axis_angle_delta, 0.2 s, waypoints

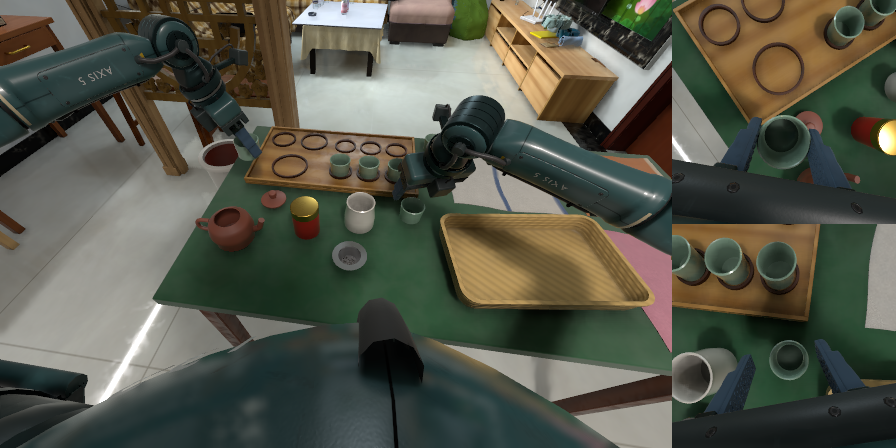R 533 -92 77, 39 13 -91, 34 -94 1, 68. L 570 261 130, 24 -24 -94, -71 -71 0, 50. Base. Head 8 50. Camera 106 11 459, 64 9 -76, 14 -99 0

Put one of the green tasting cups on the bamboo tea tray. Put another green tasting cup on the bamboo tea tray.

right position: 0.0 0.1 -1.5; rotation: 0.00 0.00 1.00 0.5
left position: 0.0 0.0 0.0; gripper: 4.7
base: 0.0 0.0 0.0
head: -0.1 -0.2
